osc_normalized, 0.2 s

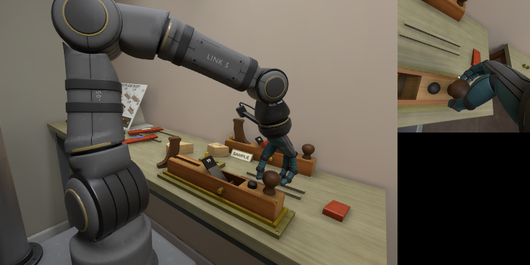R 372 -150 108, -23 16 -96, 79 -54 -28, 48, tips 13 9 105, 18 70 106, 3 70 105. Base. Camera -77 -302 335, 74 62 -27, 65 -76 3

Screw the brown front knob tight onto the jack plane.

[-0.003, 0.007, -0.003, 0.002, 0.007, 0.666, -0.20, 0.000, 0.000, 0.000, 0.000, 0.000, 0.000, 0.000, 0.000, 0.000, 0.000, 0.000, 0.000]
